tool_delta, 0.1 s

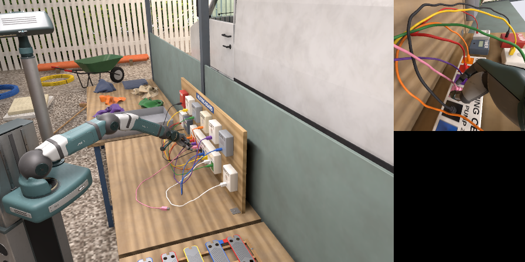R -72 841 1677, 71 70 3, -3 0 100, 10, tips 16 29 124, 16 65 126, 6 43 73. Base. Camera 964, -2 40 92, 100 4 0

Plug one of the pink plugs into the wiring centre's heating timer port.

R500500500500500500496t499505500i500494500m500501500 B500500500
